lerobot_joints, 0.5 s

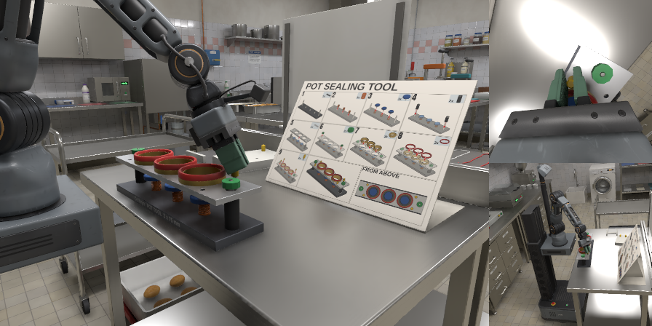R joints 39 9 127 -15 20 23, 379 -281 124, 28 -34 -90, -76 -65 1, 13. Torso joints 519. Base. Camera 24 -754 273, 60 76 -24, 78 -62 -1
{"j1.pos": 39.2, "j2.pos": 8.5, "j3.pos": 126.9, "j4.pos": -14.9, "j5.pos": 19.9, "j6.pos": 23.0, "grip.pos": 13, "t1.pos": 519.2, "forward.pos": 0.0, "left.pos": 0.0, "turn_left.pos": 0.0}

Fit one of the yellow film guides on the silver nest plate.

{"j1.pos": 39.3, "j2.pos": 9.7, "j3.pos": 127.3, "j4.pos": -15.8, "j5.pos": 18.4, "j6.pos": 24.0, "grip.pos": 8, "t1.pos": 519.2, "forward.pos": 0.0, "left.pos": 0.0, "turn_left.pos": 0.0}
